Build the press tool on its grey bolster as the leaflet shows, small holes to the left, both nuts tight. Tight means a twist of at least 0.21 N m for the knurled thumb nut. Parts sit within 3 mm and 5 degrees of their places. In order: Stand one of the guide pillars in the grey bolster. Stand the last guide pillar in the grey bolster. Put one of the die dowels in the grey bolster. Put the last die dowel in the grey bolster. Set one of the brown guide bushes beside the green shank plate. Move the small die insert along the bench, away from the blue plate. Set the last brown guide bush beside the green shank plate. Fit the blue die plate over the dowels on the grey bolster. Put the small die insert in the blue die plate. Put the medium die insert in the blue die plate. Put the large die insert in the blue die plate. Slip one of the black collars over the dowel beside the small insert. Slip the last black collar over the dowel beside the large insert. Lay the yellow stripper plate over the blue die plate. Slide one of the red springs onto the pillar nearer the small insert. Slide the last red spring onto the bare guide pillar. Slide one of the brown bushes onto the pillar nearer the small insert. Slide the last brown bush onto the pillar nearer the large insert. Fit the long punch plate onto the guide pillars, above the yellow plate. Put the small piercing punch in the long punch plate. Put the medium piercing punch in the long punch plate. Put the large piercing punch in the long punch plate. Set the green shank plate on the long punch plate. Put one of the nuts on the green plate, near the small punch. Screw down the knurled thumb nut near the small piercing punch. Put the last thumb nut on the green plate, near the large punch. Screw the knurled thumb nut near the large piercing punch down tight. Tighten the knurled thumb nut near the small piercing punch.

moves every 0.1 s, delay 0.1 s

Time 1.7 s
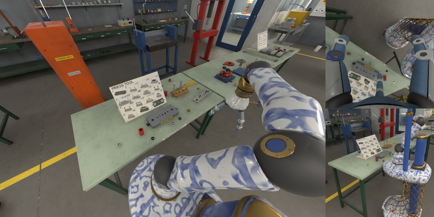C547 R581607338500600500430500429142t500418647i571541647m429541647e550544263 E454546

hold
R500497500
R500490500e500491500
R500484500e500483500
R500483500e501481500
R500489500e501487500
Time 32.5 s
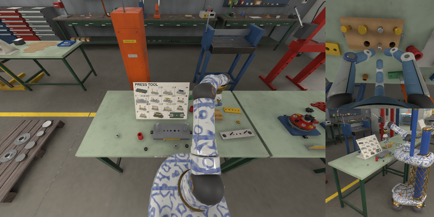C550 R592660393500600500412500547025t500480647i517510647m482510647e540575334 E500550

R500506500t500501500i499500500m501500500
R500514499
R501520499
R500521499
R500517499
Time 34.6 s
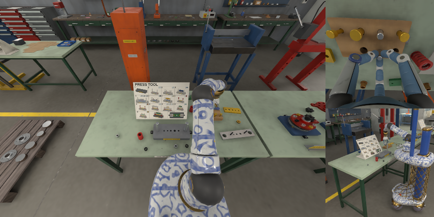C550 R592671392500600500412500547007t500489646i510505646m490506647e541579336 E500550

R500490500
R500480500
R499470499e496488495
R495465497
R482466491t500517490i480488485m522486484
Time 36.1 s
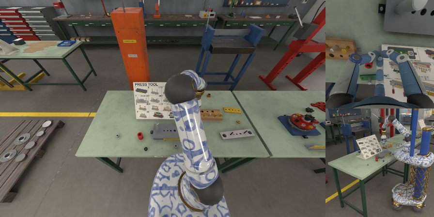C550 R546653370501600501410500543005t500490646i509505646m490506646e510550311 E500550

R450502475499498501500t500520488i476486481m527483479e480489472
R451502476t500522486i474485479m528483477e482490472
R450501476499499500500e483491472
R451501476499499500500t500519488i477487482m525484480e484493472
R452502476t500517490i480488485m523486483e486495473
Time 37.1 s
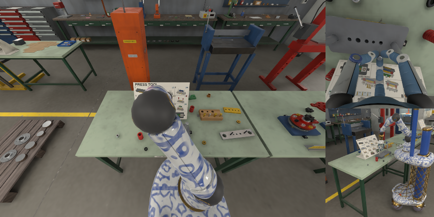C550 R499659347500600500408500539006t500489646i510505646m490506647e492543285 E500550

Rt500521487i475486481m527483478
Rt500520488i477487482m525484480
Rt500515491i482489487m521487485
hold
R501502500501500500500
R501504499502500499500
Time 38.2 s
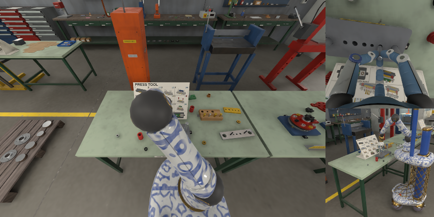C550 R499664347501600502408500540006t500489646i510505646m490505647e490545287 E500550

R500511500
R500507500
hold
Rt499517491i480489487m522486484
Rt499516491i482490488m520486485
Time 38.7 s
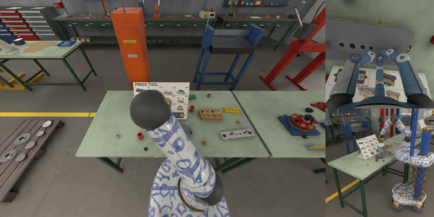C550 R499668347501600502408500540006t500489646i510505646m490505646e489547290 E500550

Rt500512494i486492492m516490490
Rt500504498i495497497m506496497
Rt500499500i501500500m500501500
Rt500499500i501501500m499501500
Rt500498500i501501500m499501500
Rt500498500i502501500m498501500
Rt500494500i505503500m494503500
Ri505503500
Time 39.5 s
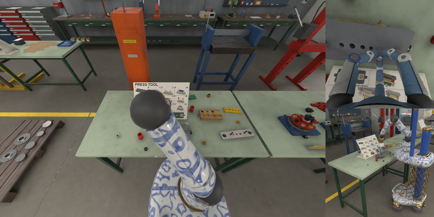C550 R499668347501600502408500540012t500486646i512506646m488507647e489547289 E500550

hold
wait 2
R500499500
hold
R500499500
R500497500
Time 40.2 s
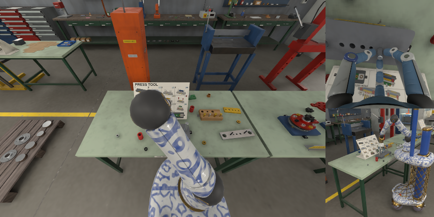C550 R499668347501600502408500540023t500481646i517509646m483510647e489547289 E500550

R500489500e501496492
R501479500e504492487
R504467501e510486482
R510459504e515483482
R525462509500502500500e518486491
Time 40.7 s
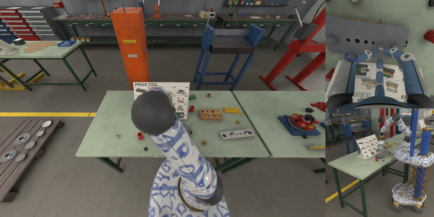C550 R500657347500600502408499539023t500481646i517509646m483510647e492543284 E500550

R540472514499503500500e519491504
R550486518499503500500e516498517
R554497520499503500500e513504526
R554503520500504499500e511508530
R554504519500504499500e513509532
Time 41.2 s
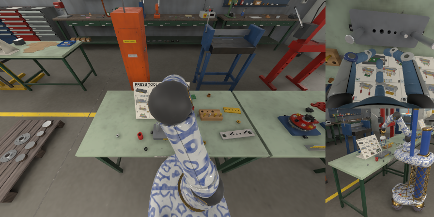C550 R523648355500600501410499544023t500481646i517509646m483510647e501540288 E500550

R555504520500503499500e515511533
R555504520500503500500e518513534
R554504520500504500500e520515533
R554504519500504500500e522516532
R554504520500504499500
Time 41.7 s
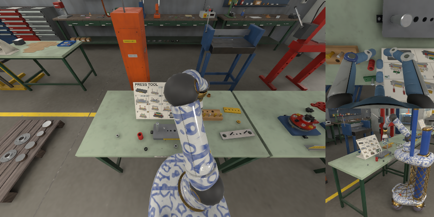C550 R552650366500600500413500550023t500481646i517509646m483510647e510546306 E500550

R554504520501503499500
R554504519501503500500
R554504519501504500500e532523527
R552507520500504499500e532527527
R547512518500503499500e532526523
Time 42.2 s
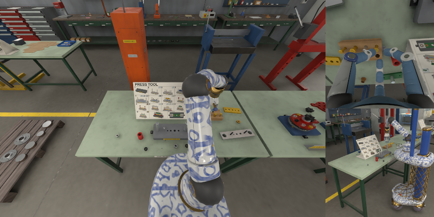C550 R580652376499600500417500555023t500481646i517509646m483510647e525557322 E500550

R532518512e523521516
R516520506e511515510
R504513502
hold
hold
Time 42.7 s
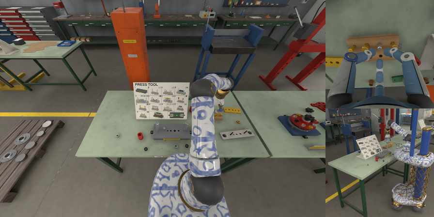C550 R592660380500600499418500557023t500481646i517509646m483510647e536567330 E500550

hold
hold
hold
R500507499
R500514498
R500520498
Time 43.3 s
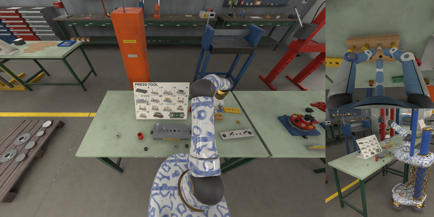C550 R592661380500600500418500557023t500481646i517509646m483510647e536567330 E500550

R500521499
R500517500
R500511500
R500505500
hold
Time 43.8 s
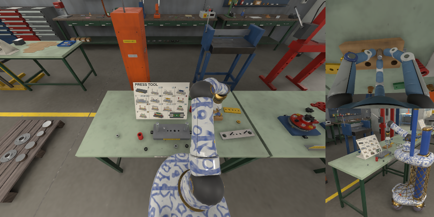C550 R592671380500600500418500557023t500481646i517509646m483510647e537571332 E500550

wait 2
R500500500t500505500i496498500m506497499
hold
Rt500505500
Rt500505500i496498500m504498500
Rt500505500i496498500m504498500
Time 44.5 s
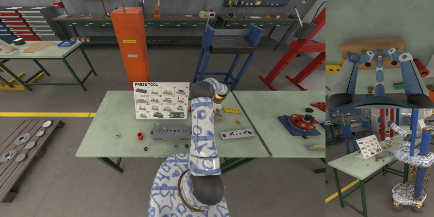C550 R592671380500600500418500557013t500486647i513507646m488507646e537571333 E500550

Rt500505500i496498500m504498500
Rt500501499i499500499m501499499
Rt500509495i488494493m512493493
Rt500517489i478488484m522487484
Rt500522486i473484479m528484478
R500494500
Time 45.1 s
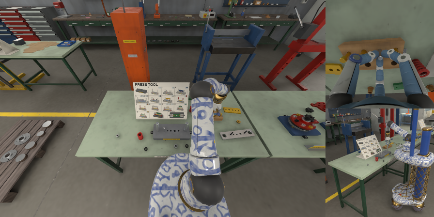C550 R592671380500600500418500557007t500490646i511506646m490506646e537571333 E500550

R500485500
R499474499m526485479
R498464499500501500500e493485491
R489460496e487480487
R475461492500501500500e479474481
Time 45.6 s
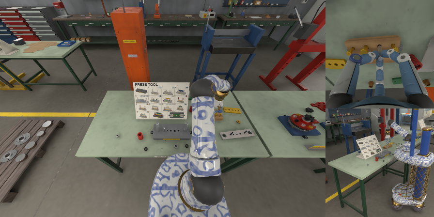C550 R592661380500600500418500557005t500490646i510505645m491505646e535566330 E500550

R463467486500501500500e471472477
R454476482
R450482479499502501500
R449484477
R450484475499502500500e471477465
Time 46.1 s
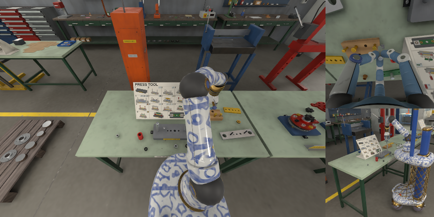C550 R572645373500600501419499559005t500490646i510505645m491505646e521552316 E500550

R451484474499502500500e473479462
R451484473e479480459
R452484472499501500500e484481457
R453487472499502500500
R452493471
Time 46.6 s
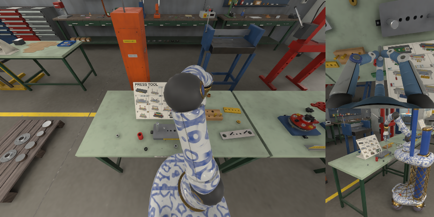C550 R547637359500600501421500561005t500490646i510505645m491505646e509539295 E500550

R457507473498502501500
R465527478e487501488
R477543487e482510507
R489550494500500500500e483515522
R497546498
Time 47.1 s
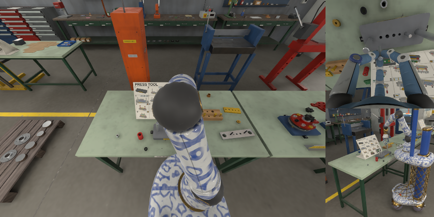C550 R527645347500600500423500564005t500490646i511505645m491505646e503537284 E500550

R500536499
R500522499
R501509500
hold
Ri473486480
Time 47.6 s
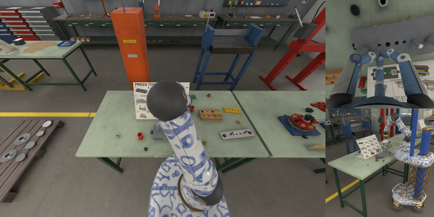C550 R526661346500600500423500564005t500490646i511505645m491505646e499543293 E500550

hold
R500501500
R501502500501500501500
R502504500501500502500
R502505499501500502500
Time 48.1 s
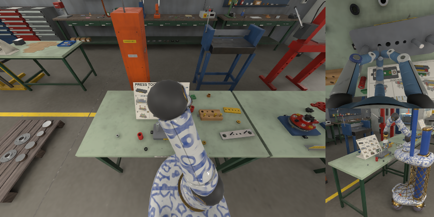C550 R526662346500600500423500564005t500490646i510505645m491505646e500543293 E500550

R501507500
R500508500
R500509500
R500511499
R501510500
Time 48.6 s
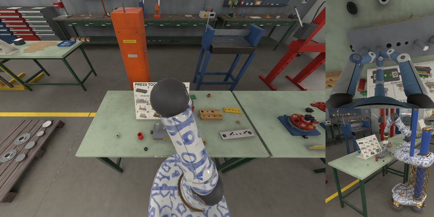C550 R526666346498600502423497564005t500490646i510505645m491505646e501544296 E500550

hold
R500501500
hold
hold
Rt500511495i486493492m514492491
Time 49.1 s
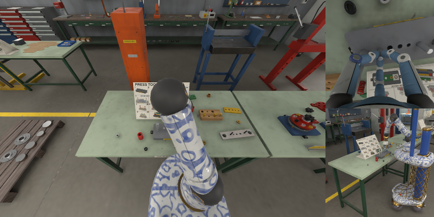C550 R526668346498600502423497564005t500490645i510506645m491505646e501545298 E500550

R500500500t500501500i499500500m501500500
Rt500499500i501500500m499500500
Rt500499500i501501500m499501500
Rt500498499i501501499m499501499
Rt500497499i502501499m498501499
Rt500490500i508505500m492505500
Rt500485501i513508501m487507501
Ri510506501m489506501
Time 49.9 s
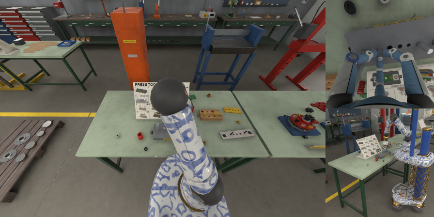C550 R526668346498600502423497564020t500482646i516509645m485509646e501545298 E500550

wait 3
R500499500
hold
R500499500
hold
R500494500
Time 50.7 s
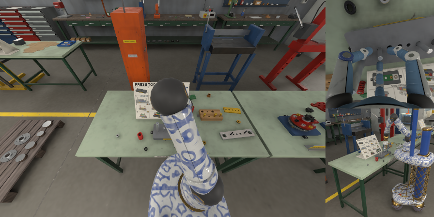C550 R526668346498600502423497564040t500472647i524514646m476514647e501545298 E500550

R500486500e499495490
R500475500e500491482
R500465500e504486476
R501457499500501500500e509483471
R504451498500503500500e512482469
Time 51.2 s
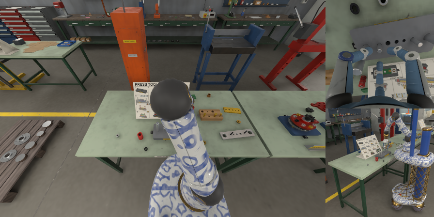C550 R526658346498600502423497564040t500472647i524514646m476514647e502540291 E500550

R508452497499507500500e513485471
R513459495499513500500
R516471494499517500500
R518484493498518500500
R518493493498518499500
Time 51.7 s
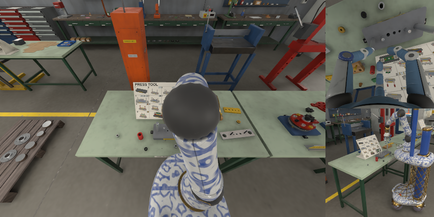C550 R531636345497600503435496576040t500472647i524514646m476514647e509533277 E500550

R519497494499518499500
R518498493499518500500
R519498493499519500500e493503504
R518498493499518499500
R518498493499518499500
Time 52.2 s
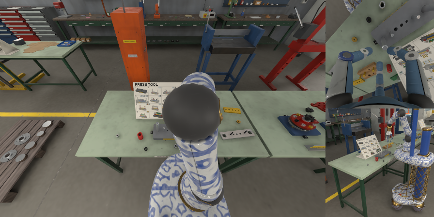C550 R541634341498600501463498593040t500472647i524514646m476514647e508533277 E500550

R519498493499518500500
R519498493500518500500
R518499493500518499500
R518498493499519499500
R518498494499519499500
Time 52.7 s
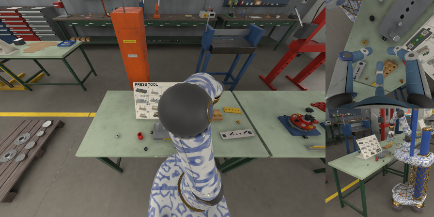C550 R551633337499600501496499600040t500472647i524514646m476514647e506534279 E500550

R518498494499518500500e495505511
R518501493500517500500
R518506494500517499500
R514512495500514499500
R508517497499508499500
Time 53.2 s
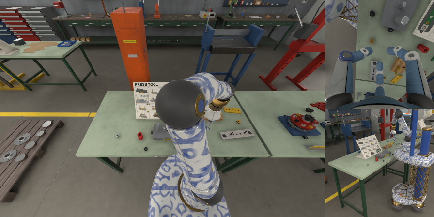C550 R560634334499600501529500596040t500472647i524514646m476514647e505537285 E500550

R503516499
hold
R500502500501500500500
hold
hold
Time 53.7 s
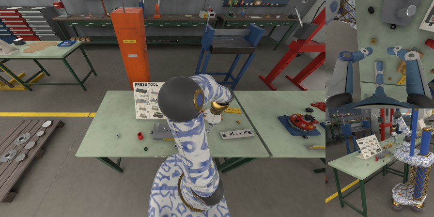C550 R563639333500600500536500593040t500472647i524514646m476514647e506538289 E500550

R500499500
B500503500
B500506500
B499510500
B499513500
